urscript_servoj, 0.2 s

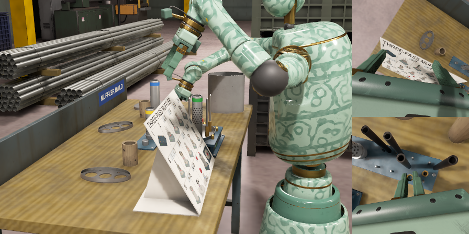R joints 98 55 -107 95 -116 47 6, 609 -275 61, 44 24 -87, 48 -88 0, 13. L joints 105 83 -51 118 -146 136 -4, 443 448 388, 50 16 -85, 30 -95 0, 110. Torso joints 249. Base. Camera 131 1660 602, 22 -94 -28, -97 -23 -1
servoj([1.7027, 0.9513, -1.8705, 1.6499, -2.0316, 0.8289, 0.1056]) # right
rq_move(226) # right
servoj([1.8290, 1.4470, -0.8983, 2.0547, -2.5551, 2.3707, -0.0670]) # left
rq_move(0) # left
set_torso([0.249])
set_base([0.000, 0.000, 0.0000])

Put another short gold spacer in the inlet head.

servoj([1.7625, 0.9716, -1.8551, 1.6848, -1.9271, 0.8857, -0.0772]) # right
rq_move(233) # right
servoj([1.8286, 1.4472, -0.8982, 2.0546, -2.5547, 2.3699, -0.0666]) # left
set_base([0.000, 0.000, -0.0003])
